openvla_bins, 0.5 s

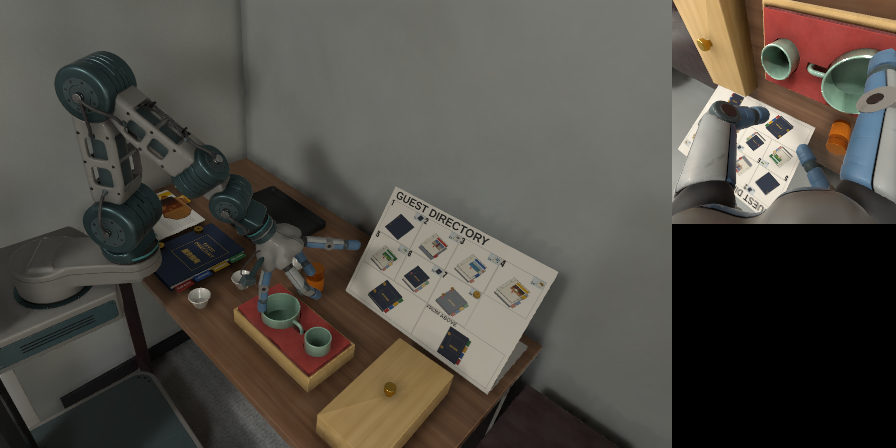R -52 122 1025, 55 65 53, -19 -52 83, 59, tips 0 -39 158, 124 0 138, 0 39 157, -124 0 139. Base. Camera 1651, 7 -81 -59

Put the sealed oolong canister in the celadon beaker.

111 80 197 152 150 168 96 128 128 128 128 128 128 128 128 128 128 128 128 128 128 128
